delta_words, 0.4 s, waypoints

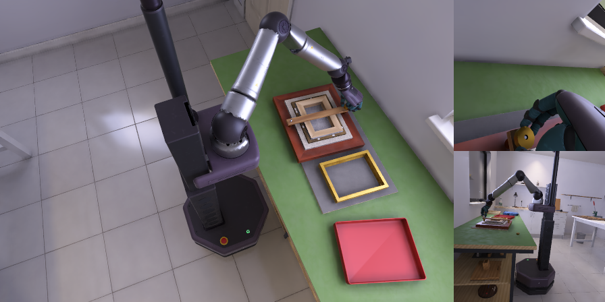R 504 1074 747, -1 100 0, 88 1 -47, 22, tips 15 27 124, 24 65 125, 6 63 125, -10 41 58, -21 40 53. Base. Camera 1989, -4 90 44, 100 4 0

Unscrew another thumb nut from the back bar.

R left 1 down 1 away 1 tipaway 1 ccw 46 close 15t501517495i499491498m500494498r499501499l500501498 B500500500
